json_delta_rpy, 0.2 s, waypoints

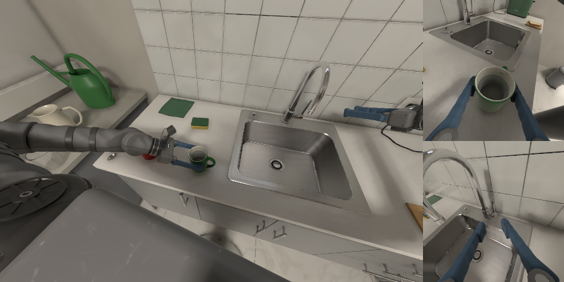R 723 -318 217, 66 56 -50, 65 -76 0, 38. L 380 206 66, 41 -72 -56, -87 -49 0, 77. Camera 92 30 563, 60 25 -76, 38 -92 0

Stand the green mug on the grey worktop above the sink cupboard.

{"right": {"position": {"x": -0.1, "y": -0.1, "z": 0.2}}, "left": {"position": {"x": -0.4, "y": 0.4, "z": -2.8}, "rotation": {"roll": 0.1, "pitch": 0.0, "yaw": 0.1}, "grip": 0.54}}
